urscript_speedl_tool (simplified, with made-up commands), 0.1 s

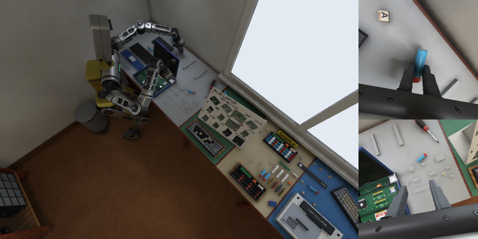R -72 955 763, 39 88 25, 54 0 -84, 44. L -10 1224 1284, 27 96 0, 92 -26 -31, 17. Base. Camera 1268, -2 91 41, 100 2 0

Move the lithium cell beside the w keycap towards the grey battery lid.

right: speedl(in_tool([0.000, 0.000, 0.000, 0.00, 0.00, 0.00]), a=5)
right: rq_move(154)
left: speedl(in_tool([0.003, -0.068, -0.038, 0.26, 0.16, -0.63]), a=5)
left: rq_move(221)
set_base([0.000, 0.000, 0.00])
